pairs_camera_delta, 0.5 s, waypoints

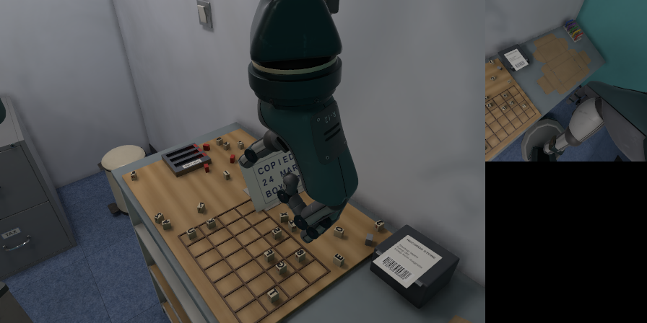R 38 36 364, -34 43 83, 62 77 -14, 58, tips 15 -3 125, 15 97 126, 6 43 75. Base. Camera 655, -6 -81 -58

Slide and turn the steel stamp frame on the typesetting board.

position x=+1 y=-1 z=+1 grip=+1 thumb thumb_x=+0 thumb_y=+0 thumb_z=+0 index index_x=+0 index_y=+0 index_z=+0 middle middle_x=+0 middle_y=+0 middle_z=+0 | base forward=+12 left=+1 turn_left=+9.4
